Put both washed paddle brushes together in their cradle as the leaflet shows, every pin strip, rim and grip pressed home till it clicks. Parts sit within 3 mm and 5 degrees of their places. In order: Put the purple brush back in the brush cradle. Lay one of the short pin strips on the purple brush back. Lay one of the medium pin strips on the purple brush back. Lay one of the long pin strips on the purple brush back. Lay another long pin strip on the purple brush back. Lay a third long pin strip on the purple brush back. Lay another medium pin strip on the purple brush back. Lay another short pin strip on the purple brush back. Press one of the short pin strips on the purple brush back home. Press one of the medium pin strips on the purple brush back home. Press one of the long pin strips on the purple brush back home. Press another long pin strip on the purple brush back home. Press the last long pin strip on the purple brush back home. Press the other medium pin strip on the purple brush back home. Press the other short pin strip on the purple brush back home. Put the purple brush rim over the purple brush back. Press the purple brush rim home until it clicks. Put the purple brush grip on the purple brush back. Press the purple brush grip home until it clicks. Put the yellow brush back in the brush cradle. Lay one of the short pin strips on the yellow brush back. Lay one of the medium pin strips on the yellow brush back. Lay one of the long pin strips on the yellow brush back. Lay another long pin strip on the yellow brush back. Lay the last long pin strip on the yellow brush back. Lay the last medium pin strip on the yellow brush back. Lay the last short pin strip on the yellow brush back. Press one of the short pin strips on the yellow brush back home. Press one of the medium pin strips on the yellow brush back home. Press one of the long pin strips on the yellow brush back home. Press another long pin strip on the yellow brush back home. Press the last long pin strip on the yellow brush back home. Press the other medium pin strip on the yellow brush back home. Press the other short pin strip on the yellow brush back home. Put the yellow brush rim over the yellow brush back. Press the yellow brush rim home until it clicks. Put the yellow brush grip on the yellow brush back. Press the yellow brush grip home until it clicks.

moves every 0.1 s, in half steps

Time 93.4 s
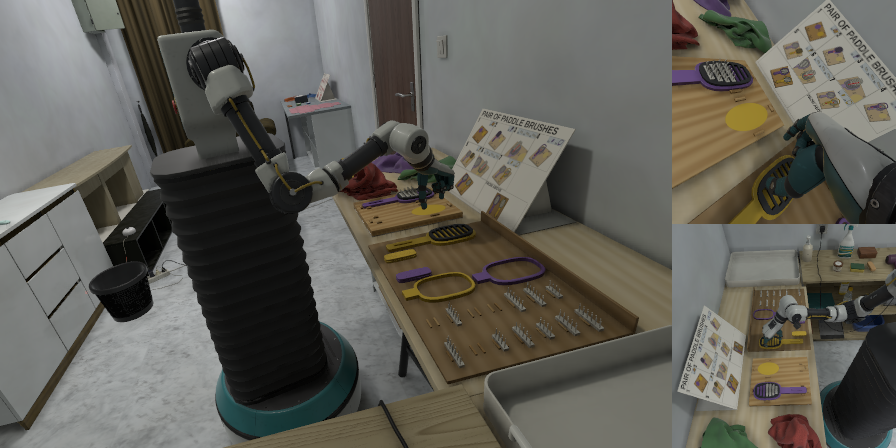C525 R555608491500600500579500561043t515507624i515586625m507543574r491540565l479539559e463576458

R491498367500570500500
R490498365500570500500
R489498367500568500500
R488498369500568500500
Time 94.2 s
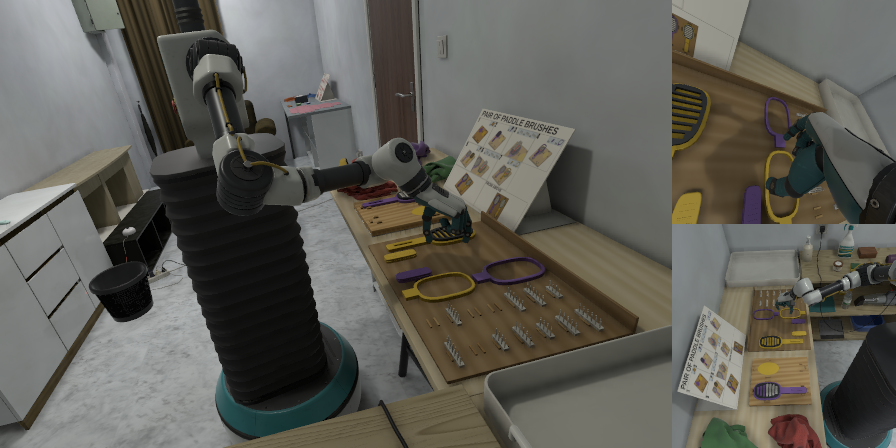C525 R550608438500600500596500474043t515507624i515586625m507543574r491540565l479539559e450553416

R475498362500570500500
R472498363500570500500
R471496364500570500500
R468496362499572502500
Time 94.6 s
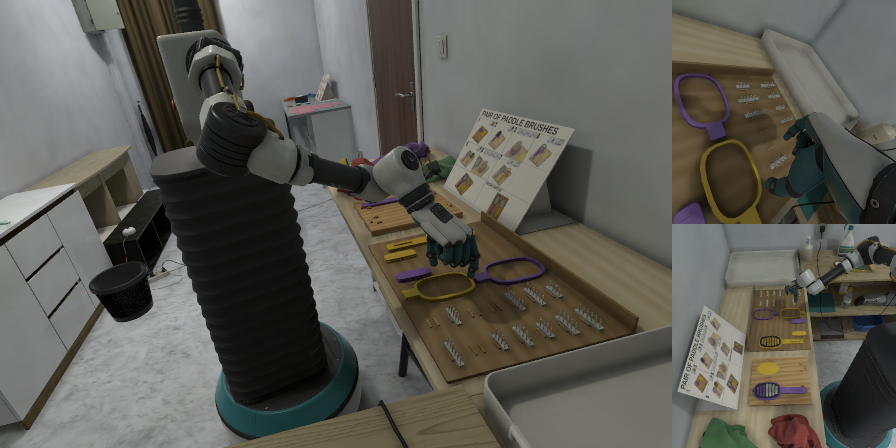C525 R545608406500600501568500427043t515507624i515586625m507543574r491540565l479539559e454530404

R467498366499570502500
R464502367498568499500
R465514380498560499500
R468530406500546500500
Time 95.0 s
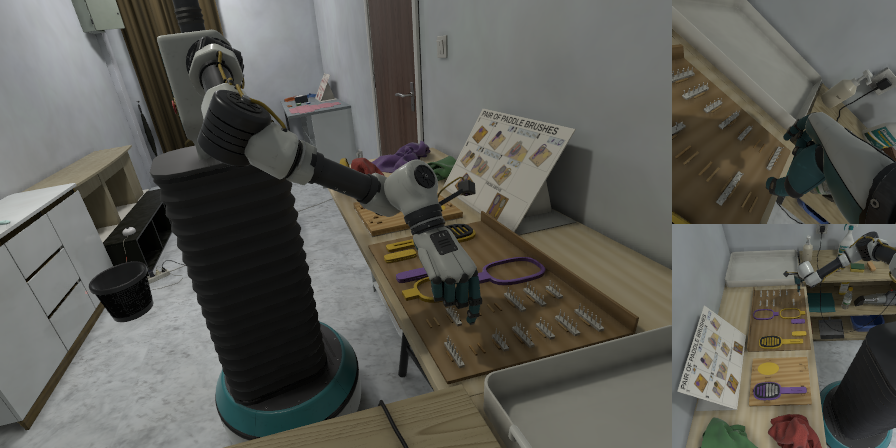C525 R539610379501600500529500404043t515507624i515586625m507543574r491540565l479539559e456525403

R474544443500530503500
R486546475499516502500
R494538498
R498526506
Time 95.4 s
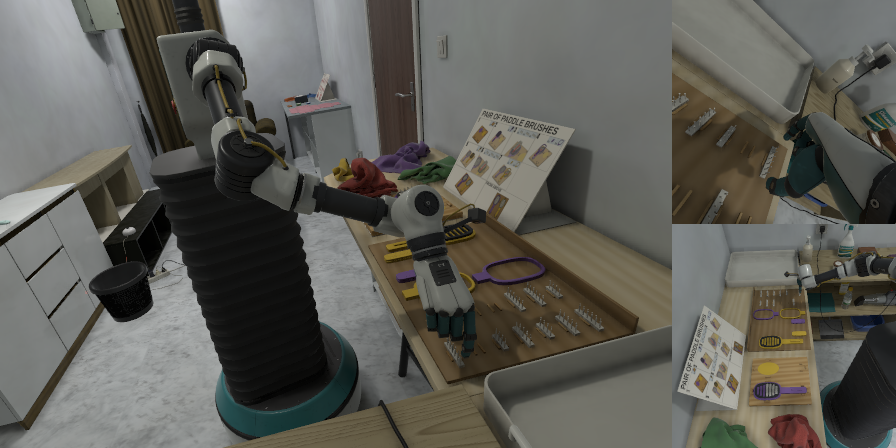C525 R536619373500600500519500402043t515507624i515586625m507543574r491540565l479539559e454543411

R498512506
hold
hold
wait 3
R500496503
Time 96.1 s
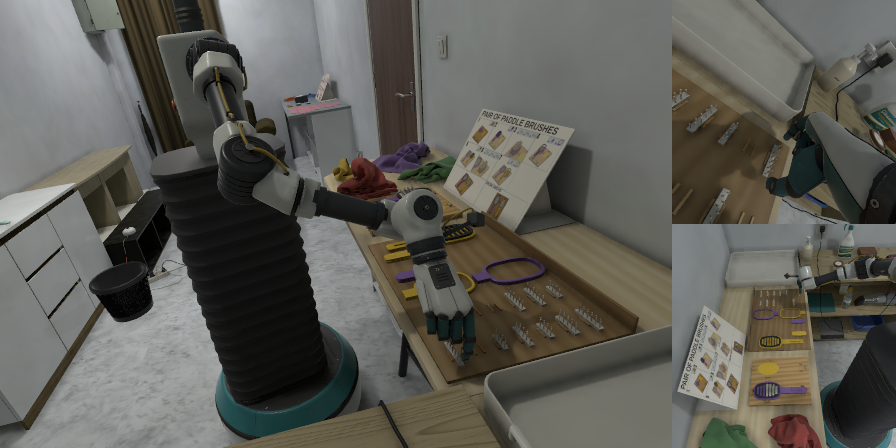C525 R536621373500600500519500402043t515507624i515586625m507543574r491540565l479539559e454545412

hold
R499494504
hold
hold
